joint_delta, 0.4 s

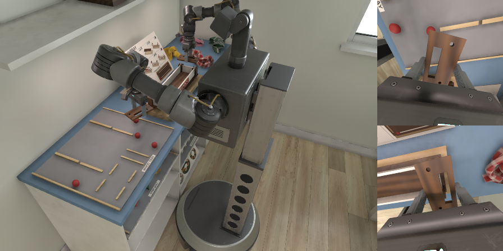R joints 122 57 -131 91 -77 17 -67, 499 -512 165, -1 0 -100, 11 -99 0, 69. L joints 111 7 -119 102 -60 16 77, 493 68 130, 0 0 -100, 95 -30 0, 69. Torso joints 725. Base. Camera -162 877 948, 31 -67 -67, -90 -44 3

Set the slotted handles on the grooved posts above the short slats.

R488507498491509489513490 L520437504469515533357490 B500500500
